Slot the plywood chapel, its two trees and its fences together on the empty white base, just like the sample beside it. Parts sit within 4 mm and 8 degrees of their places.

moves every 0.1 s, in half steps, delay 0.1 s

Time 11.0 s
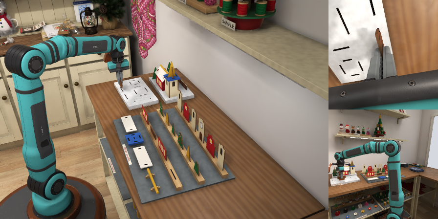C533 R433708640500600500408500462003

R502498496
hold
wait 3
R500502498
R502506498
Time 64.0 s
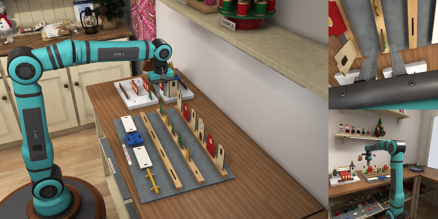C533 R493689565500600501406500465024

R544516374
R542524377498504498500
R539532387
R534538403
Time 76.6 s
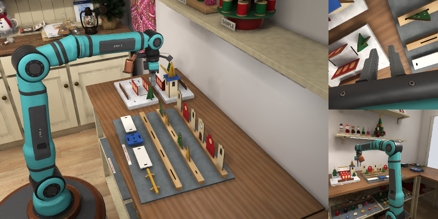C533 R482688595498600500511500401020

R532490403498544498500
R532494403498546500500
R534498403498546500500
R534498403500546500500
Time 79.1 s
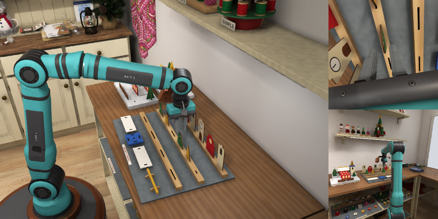C533 R512699511500600500405500469023

hold
R498496502
hold
hold
R496498502
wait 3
R498510500
R498526500
R498548500
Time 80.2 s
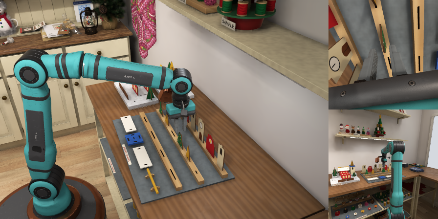C533 R512699511500600500405500469023

R496560500
R496558500
R496546500
R498526502
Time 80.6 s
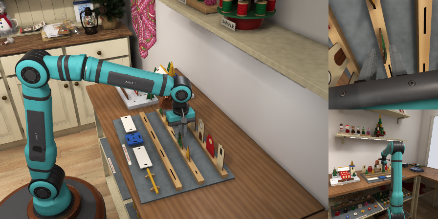C533 R512709511500600500405500469023

hold
hold
R498498500500500500477
hold
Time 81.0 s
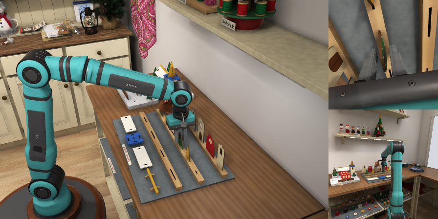C533 R512712511500600500405500469023

hold
hold
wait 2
R496482500
R496466502
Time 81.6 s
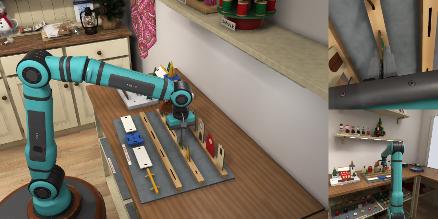C533 R512712511500600500405500469004

R493452505
R488446517
R474446542
R457450566500498500500
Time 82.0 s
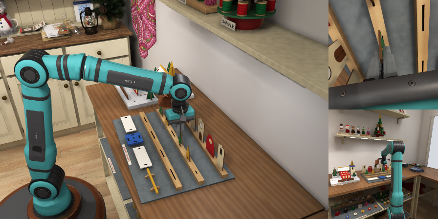C533 R511705513500600500405500469004

R443454589
R436460600500496500500
R433464608
R433470610
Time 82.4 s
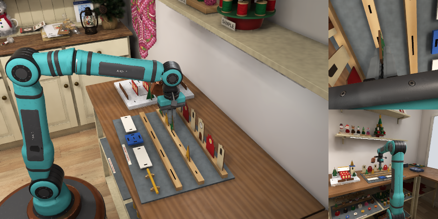C533 R502697528500600500405500467004

R431474610502498500500
R431478612
R431482612502496500500
R431488614
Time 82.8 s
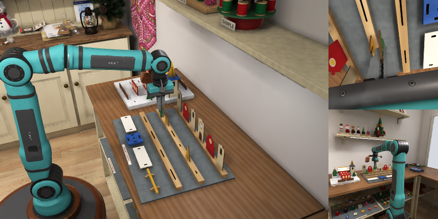C533 R490693548500600500406500466004

R431492612
R431496614502498500500
R431502612
R431508614502496500500
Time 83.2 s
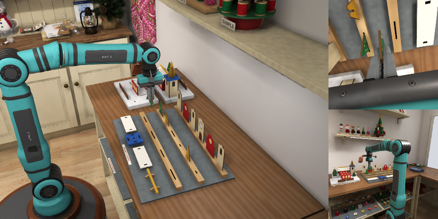C533 R480692565500600500406500465004

R431514612
R431518612
R431522610502498502500
R433526608502496502500
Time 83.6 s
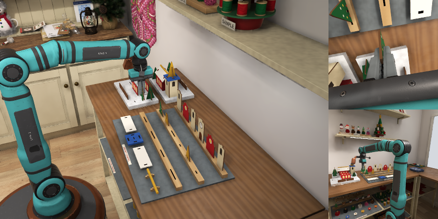C533 R466695588500600500407500463004

R440532597
R452536580
R469536551
R483534527
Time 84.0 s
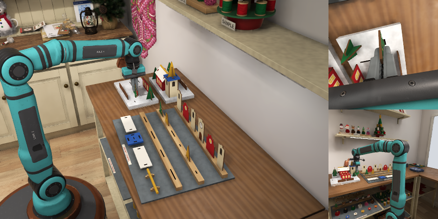C533 R456701604500600500408500462004

R493522507
hold
hold
hold
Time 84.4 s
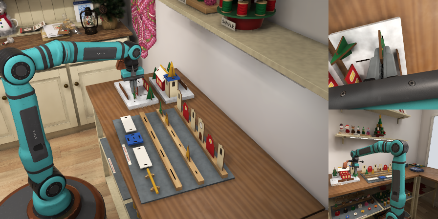C533 R455704606499600500408499462004

hold
hold
R500498498
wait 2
R500502498
R500506498
R500510498
R498510498
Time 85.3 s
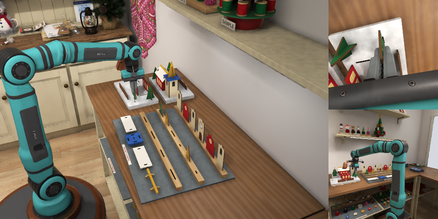C533 R456705606499600500408499462004

R498512498
R498512500
R500512500
R500510500
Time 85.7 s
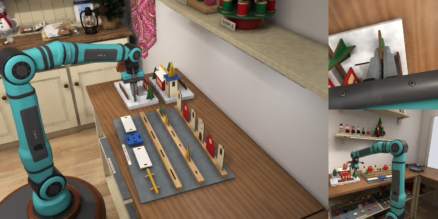C533 R455708606499600500408499462004

R498510498502500500500
R498512498
R498512498
R500512498
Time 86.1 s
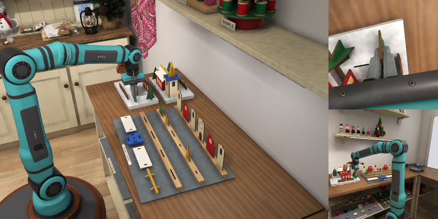C533 R455710606499600501408500462004

R500512500
R498512500
R498508500
R498504498
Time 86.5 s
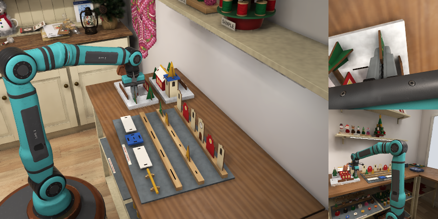C533 R455713606499600501408500462004

hold
hold
R500500498500500500514
hold
hold
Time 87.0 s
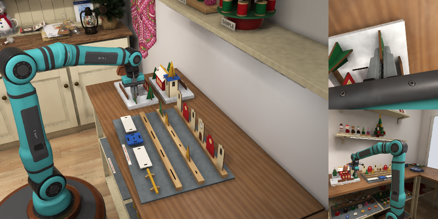C533 R455713606499600501408500462004

R498496500
hold
hold
hold
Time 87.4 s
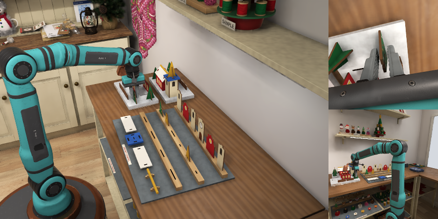C533 R456713606499600501408500462018

hold
R498482498
R498466498
R498444498
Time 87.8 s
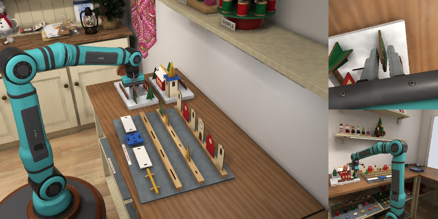C533 R456712606499600501408500462018

R502434496
R513436487
R529444473500502500500
R551456451500504500500
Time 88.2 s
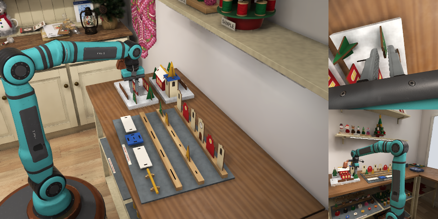C533 R456702606499600501408500462018

R573462433500504500503
R588468418498506498500
R595472413498506498503
R597476411498506498500
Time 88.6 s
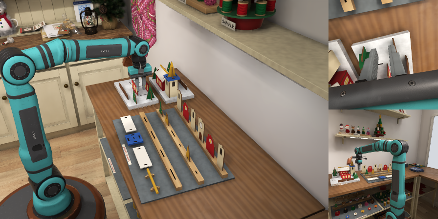C533 R468695595499600501407500464021

R595480413498506500500
R588488420
R573498431498504500500
R549510454
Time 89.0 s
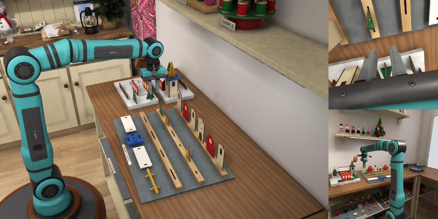C533 R485692580499600501406500467023

R525518474498502498500
R507516491
hold
hold
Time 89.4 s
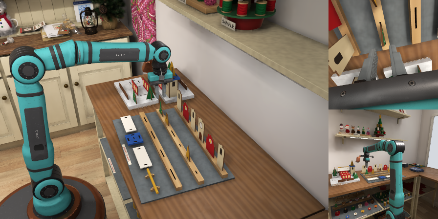C533 R491694574500600500405500468023

hold
R498508500
R498522498
R498540498
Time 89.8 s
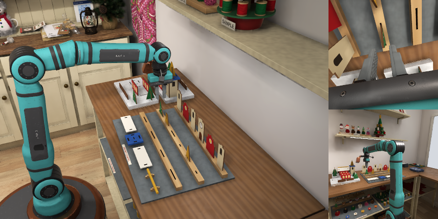C533 R491696574500600500405500469023

R498552498
R498550500
R498538500
R498520500
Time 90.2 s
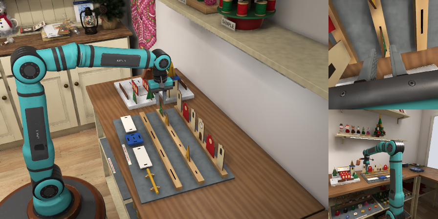C533 R491704574500600500405500469023

hold
hold
R498496500500500500477
hold
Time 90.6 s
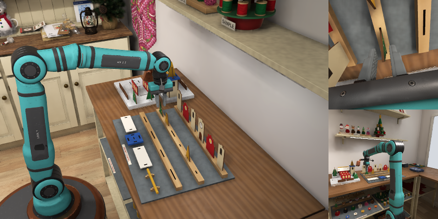C533 R491706574500600500405500469022

hold
R498498500
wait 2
R498482500
R498466500
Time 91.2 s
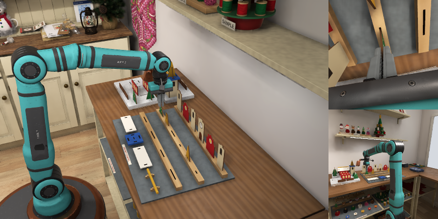C533 R491706574500600500405500469003

R496452502502504500500
R491448505500508498500
R483452512500518500500
R474458522500528500500
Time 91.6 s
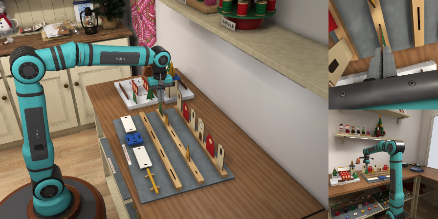C533 R491699574500600500404500472003

R467466529500536500500
R463470533500542500500
R461472532500544500500
R459474532500546500500
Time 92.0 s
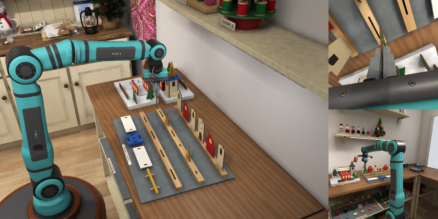C533 R485693579500600500400500494003

R459476532500546500500
R461478532500546500500
R460478534502544500500
R460476534502544500500
